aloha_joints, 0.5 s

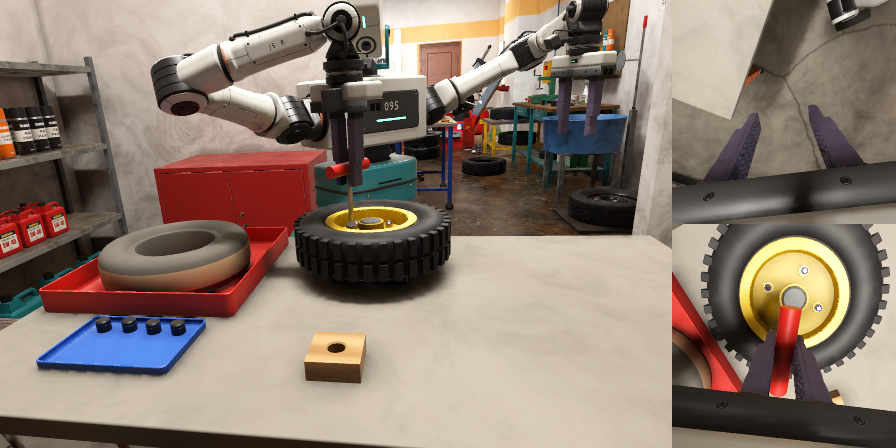R joints 129 67 -102 118 115 -104 131, 350 -300 1044, 0 0 -100, 98 20 0, 21. L joints 127 47 -107 88 -66 101 -64, 468 283 1078, 0 0 -100, -97 25 0, 62. Torso joints 314. Base. Camera 970 -781 1197, -78 56 -29, 60 80 -6
[2.219, 0.825, -1.874, 1.544, -1.144, 1.770, -1.124, 0.48, 2.246, 1.171, -1.778, 2.062, 2.004, -1.814, 2.286, 0.16, 0.314, 0.000, 0.000, 0.000]

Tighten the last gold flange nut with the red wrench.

[2.220, 0.824, -1.874, 1.544, -1.144, 1.770, -1.124, 0.48, 2.227, 1.170, -1.731, 2.053, 2.008, -1.839, 2.338, 0.00, 0.314, 0.000, 0.000, 0.000]
